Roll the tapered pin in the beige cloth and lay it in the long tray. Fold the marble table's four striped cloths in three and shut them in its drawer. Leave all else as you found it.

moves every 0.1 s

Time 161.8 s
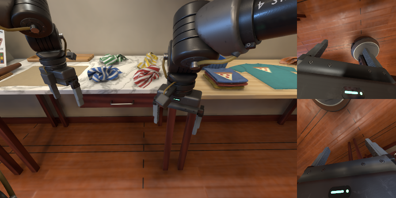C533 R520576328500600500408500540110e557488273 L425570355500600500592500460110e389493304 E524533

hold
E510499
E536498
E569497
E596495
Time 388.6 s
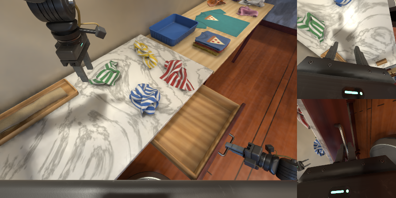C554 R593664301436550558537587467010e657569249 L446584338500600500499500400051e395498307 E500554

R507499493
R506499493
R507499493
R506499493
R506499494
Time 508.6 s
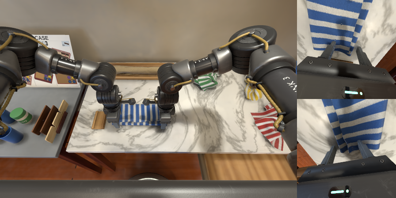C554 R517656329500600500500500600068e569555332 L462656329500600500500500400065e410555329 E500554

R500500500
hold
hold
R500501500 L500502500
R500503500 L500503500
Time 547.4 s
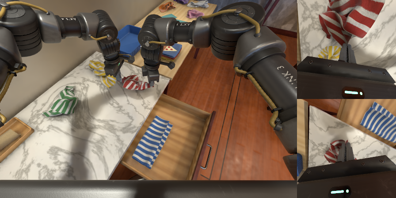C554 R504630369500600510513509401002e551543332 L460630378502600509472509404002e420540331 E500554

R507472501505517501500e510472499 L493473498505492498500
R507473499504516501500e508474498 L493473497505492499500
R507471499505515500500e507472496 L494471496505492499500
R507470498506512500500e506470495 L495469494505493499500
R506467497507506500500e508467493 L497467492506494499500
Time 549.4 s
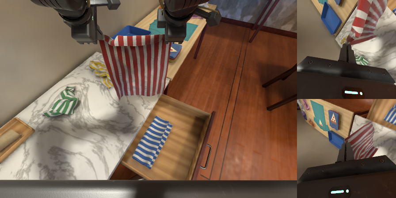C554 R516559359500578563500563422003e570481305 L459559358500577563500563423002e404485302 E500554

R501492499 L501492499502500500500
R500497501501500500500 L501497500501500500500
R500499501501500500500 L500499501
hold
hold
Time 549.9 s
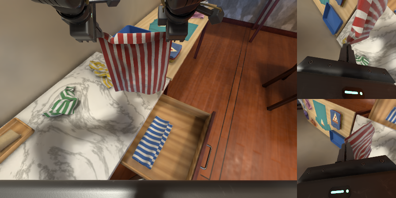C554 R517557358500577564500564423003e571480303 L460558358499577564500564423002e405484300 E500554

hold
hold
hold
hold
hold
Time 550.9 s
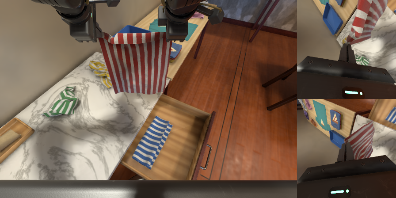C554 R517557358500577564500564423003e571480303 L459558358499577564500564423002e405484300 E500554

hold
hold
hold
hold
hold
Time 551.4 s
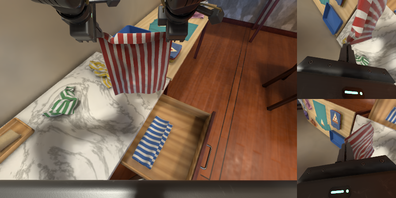C554 R517557358500577564500564423003e571480303 L459558358499577564500564423002e405484300 E500554

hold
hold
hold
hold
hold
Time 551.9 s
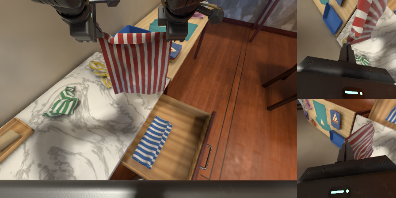C554 R517557358500577564500564423003e571480303 L459558358499577564500564423002e405484300 E500554

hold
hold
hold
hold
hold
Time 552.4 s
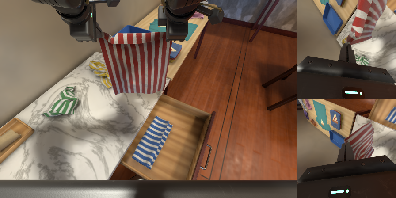C554 R517557358500577564500564423003e571480303 L459558358499577564500564423002e405484300 E500554

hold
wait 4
B500500501
B500500507
B500500516
B500500526
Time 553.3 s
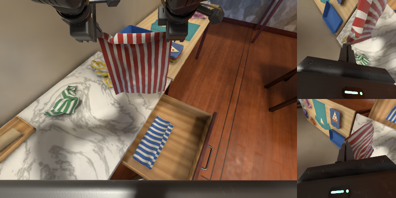C554 R517558358500577564500564423003e570480303 L459558358499577564500564423002e404484300 E500554

R498500500 L498500499 B500500535
R497500500 B500500543
B500500551
B500500558
L499500499 B500500565
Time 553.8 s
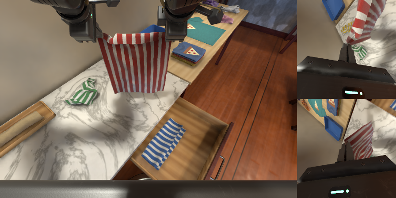C554 R516558358500577564500564423003e570480303 L459558358499577564500564423002e404484300 E500554

B500500571
B500500575
R498499499 B500500578
R499500499500499500500 L499499500 B500500582
B500500582
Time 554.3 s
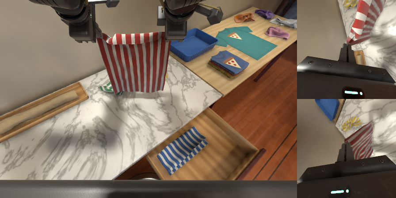C554 R516558358500577564500564423002e571480303 L459558358500577564500564423002e404484299 E500554

L500499499 B500500584
R500499499 B500500583
B500500580
B500500578
B500500573
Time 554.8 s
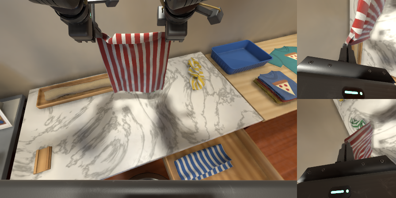C554 R516558358500577564501564423002e571480303 L459558357500577564500564423002e404484299 E500554

B500500570
B500500563
R501500500 L501500500 B500500556
B500500549
L502500500 B500500541
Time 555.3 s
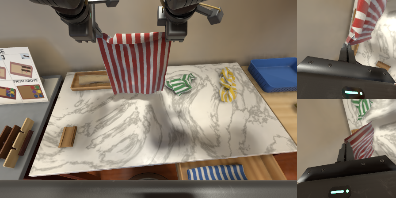C554 R516558358500577564501564423002e571480303 L459558358500577564500564423002e404484300 E500554

B500500533
R502500499 B500500524
B500500514
R502499500 L502499500
hold
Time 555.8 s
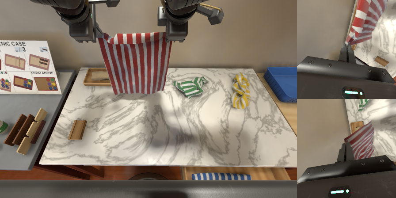C554 R516558358500577564501564423002e571480303 L459558358500577564500564423002e405484300 E500554

R502500500
hold
R500500500500501500500
hold
hold
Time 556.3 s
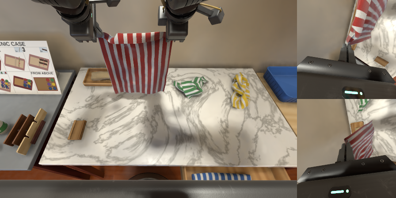C554 R517558358500577564500564423002e571480303 L460557358499577564500564423002e405484300 E500554

hold
hold
hold
R501502505 L501502506
R503505511499500500500 L502505512499500500500
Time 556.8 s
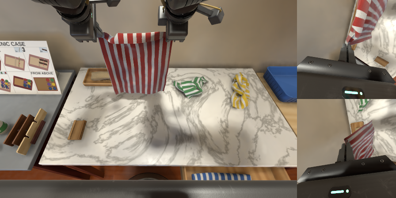C554 R517558359500577564500564423002e571480304 L460558359499577564500564423002e405484301 E500554

R505509518 L504509520
R506511522499501500500 L505511525499501500500
R506513522499501500500 L505513525499501500500
R505513519498500500500 L504513521498501499500
R503514512498500500500 L503515513
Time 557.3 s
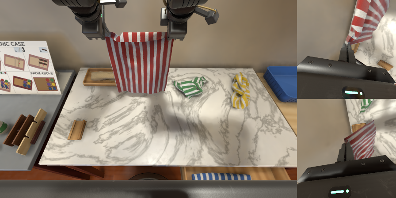C554 R520564369501579562499562421002e573487309 L462564370500579562499562421002e407491307 E500554

R502516504498500500500 L502517505498500500500
R501519498498500500500 L501519498497500500500
R501521494497500500500e498507506 L500520494497500500500e501506505
R500521490496500500500 L500521491497500500500
R499520487496500500500 L500520488496500500500
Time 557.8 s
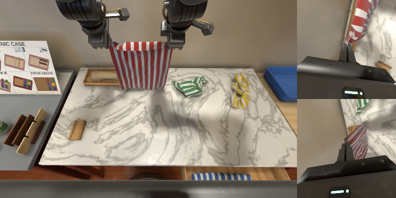C554 R520574368501582558499558418002e572491313 L462574369501581558499558419002e408496311 E500554

R500520484496500500500 L499519484496500500500
R500519483496500500500 L499519482496500500500
R500519481495500500500 L500519481495500500500
R500519481495500500500 L500519481495500500500
R500519481495500500500 L500519481495500500500
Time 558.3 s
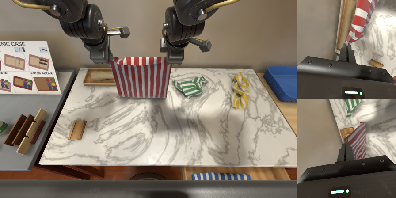C554 R520584360501586551499551414002e572495316 L462584360501586552499552414002e408499314 E500554

R499518481495500500500 L500518481495500500500
R499518480495500500500 L500518481495500500500
R499518480495500500500e496505503 L500519481495500500500e504504504
R500519481495500500500e496505503 L499519480495500500500
R500518481496500500500 L499518480495500500500
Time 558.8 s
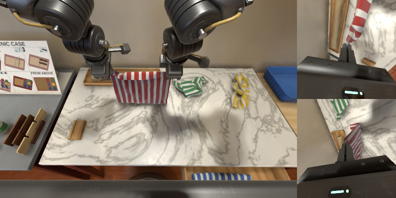C554 R520594349501590544498544410002e570498318 L462594350501590544499544410002e409502316 E500554

R500519480496500500500 L500519480495500500500
R499518481495500500500 L500519481495500500500
R500519481495500500500 L500518481495500500500
R500519480495500500500 L500518481495500500500
R500518481495500500500 L500518481496500500500
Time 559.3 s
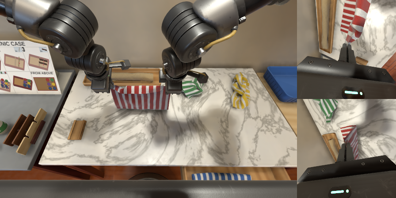C554 R520603340501593538498538407002e568503321 L462603341501593537499537407002e410507319 E500554

R500518481495500500500 L500518481496500500500
R500517482495500500500 L500517482495500500500
R499517482495500500500 L500517482495500500500
R499516483496500500500 L499517482495500501500
R500517482496500501500 L499517482495500501500
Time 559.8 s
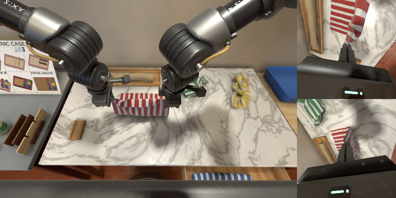C554 R520612331501596530498530404002e565510324 L462612331501595530499530405002e413513322 E500554

R500516482495500501500e495510504 L500517482495500500500
R500517482495500500500 L500517482496500500500
R500517482495499500500 L500517482496500500500e507511506
R499516482495500500500 L500516482495500500500e506511505
R500516482495500500500 L500516482495500500500e505512505
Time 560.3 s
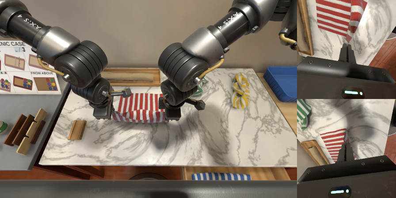C554 R519622320500598521498521402002e562516327 L462622321500598521499521402002e416519326 E500554

R500516483496500500500 L500516483495500500500
R500517483496500500500 L500516483495500500500
R499517482495500500500 L499517482495500500500
R500516482495500500500 L499517482496500500500
R500516483496500500500 L500516483496500500500
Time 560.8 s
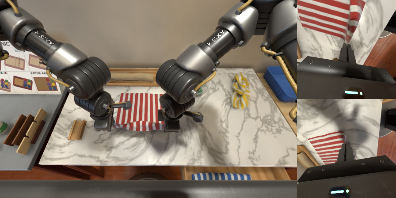C554 R519631311500599513498513401002e559525329 L462631312500599513499513401002e419528329 E500554

R500514485496500500500 L500514485496500500500
R500512487496500500500 L500512487497500500500
R499506492 L500506492498500500500
L500502497
hold
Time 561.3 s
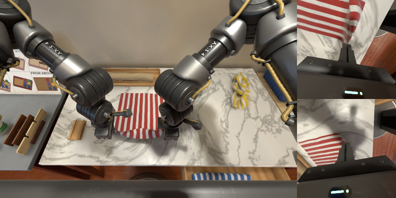C554 R519636306501600508498508400002e557530331 L462636307500600509499509400002e420533330 E500554

R501500500
hold
R500500500
hold
hold
hold
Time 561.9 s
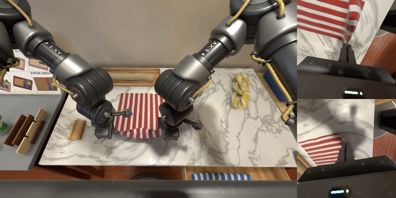C554 R519636306500600508498508400002e557530331 L462636307500600509499509400002e420533330 E500554

R500502506503500500500 L500502506503500500500
R501505513506500500500 L500505512505500500500
R501507517507500500500 L500507516507500500500
R501508518508500500500 L500508517507500500500
R500509516508499500500 L500509516507500500500
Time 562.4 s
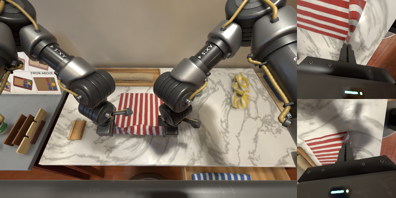C554 R519638312500598518498518402002e556532331 L462639313500598517499517402002e421536330 E500554

R500510515507500500500 L500509515508500500500
R500511514507500500500 L500510514508500499500
R500511514507500500500e491509500 L500512514507500499500
R500512513507500500500e490511500 L500512514507500500500
R500512512507500500500e491510500 L500512512506500500500
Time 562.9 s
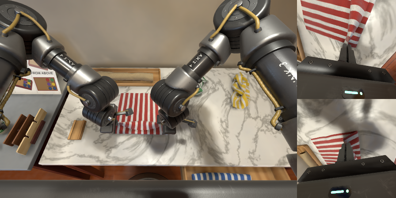C554 R519644319500596529499529404002e552538331 L462644320501596529499529404002e422543331 E500554

R501513511506500500500e492512500 L500512510506500500500
R501513509505500500500e494513500 L500513509506500500500
R500512507505500500500e494514500 L500513508505500500500
R500512506505500500500 L500513506504500500500
R499513506505500500500 L500512506505500500500
